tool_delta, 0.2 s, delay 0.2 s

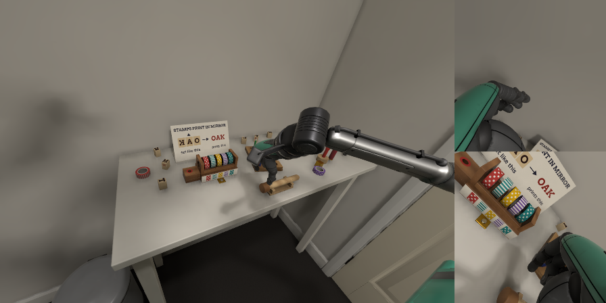R 136 306 362, 20 98 10, -43 0 90, 30, tips 15 16 125, 15 77 126, 7 44 74, -10 41 65, -22 39 59. L -214 -28 185, 49 31 82, 87 -9 -48, 96, tips 15 12 123, 21 -106 124, 4 -106 125, -13 -107 122, -28 -104 102. Base. Head -25 21. Camera 385, 6 55 83, 99 -11 0

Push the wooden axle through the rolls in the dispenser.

R494491515501504500500t500500500i500500500m500500500r500500500l501500499 L500499500500500500500 B500500500 E499500
